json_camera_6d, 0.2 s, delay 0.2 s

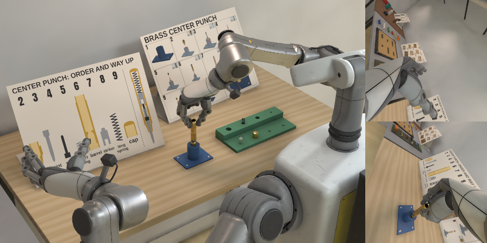R 34 1 1731, -2 75 66, -100 -2 -1, 7, tips 17 39 133, 26 63 135, 6 62 134, -11 47 60. L -262 54 1243, -22 -58 78, 97 -22 11, 104, tips 9 10 133, 25 -112 135, 6 -113 135, -11 -113 131. Base. Camera 1072, -1 -84 -54
{"right": {"position": [0.034, 0.001, 1.731], "rotation": [-0.007, 0.659, -0.752, -1.000, -0.020, -0.008], "gripper": 0.007, "thumb": [0.017, 0.039, 0.133], "index": [0.026, 0.063, 0.135], "middle": [0.006, 0.062, 0.134], "ring": [-0.011, 0.047, 0.060]}, "left": {"position": [-0.262, 0.054, 1.243], "rotation": [-0.113, -0.781, -0.614, 0.968, -0.225, 0.108], "gripper": 0.104, "thumb": [0.009, 0.010, 0.133], "index": [0.025, -0.112, 0.135], "middle": [0.006, -0.113, 0.135], "ring": [-0.011, -0.113, 0.131]}, "base": [0.000, 0.000, 0.000]}

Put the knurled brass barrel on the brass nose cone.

{"right": {"position": [0.034, -0.004, 1.740], "rotation": [-0.007, 0.582, -0.813, -1.000, -0.017, -0.004], "gripper": 0.000, "thumb": [0.014, 0.054, 0.128], "index": [0.024, 0.054, 0.132], "middle": [0.006, 0.057, 0.132], "ring": [-0.011, 0.046, 0.060]}, "left": {"position": [-0.262, 0.054, 1.243], "rotation": [-0.111, -0.781, -0.615, 0.969, -0.224, 0.109], "gripper": 0.104, "thumb": [0.009, 0.010, 0.133], "index": [0.025, -0.112, 0.135], "middle": [0.006, -0.113, 0.135], "ring": [-0.011, -0.113, 0.131]}, "base": [0.000, 0.000, 0.000]}
